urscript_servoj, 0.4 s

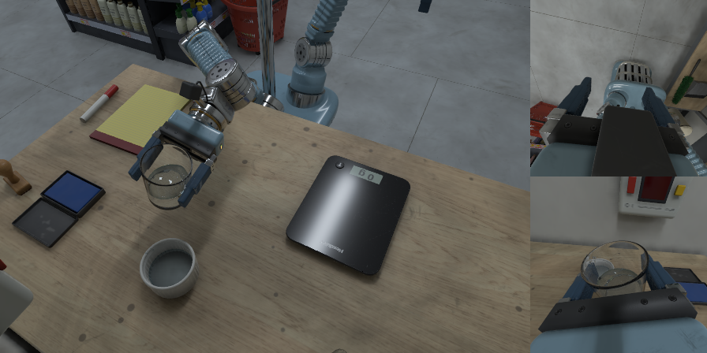R joints 1 -18 -30 83 -95 56 -127, 209 -758 1027, -1 -98 -20, -96 -5 26, 81. L joints -36 13 -15 58 -17 115 14, 425 202 942, 0 0 -100, 0 -100 0, 94. Torso joints 233. Camera 546 -964 1471, -34 52 -78, 87 49 -6
servoj([0.0194, -0.3187, -0.5276, 1.4463, -1.6542, 0.9765, -2.2177]) # right
rq_move(35) # right
servoj([-0.6200, 0.2343, -0.2609, 1.0109, -0.2957, 2.0152, 0.2495]) # left
rq_move(0) # left
set_torso([0.233])

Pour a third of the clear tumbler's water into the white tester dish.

servoj([0.0524, -0.4654, -0.2829, 1.7664, -1.7430, 1.1754, -1.8909]) # right
rq_move(61) # right
servoj([-0.6200, 0.2340, -0.2608, 1.0129, -0.2956, 2.0128, 0.2500]) # left
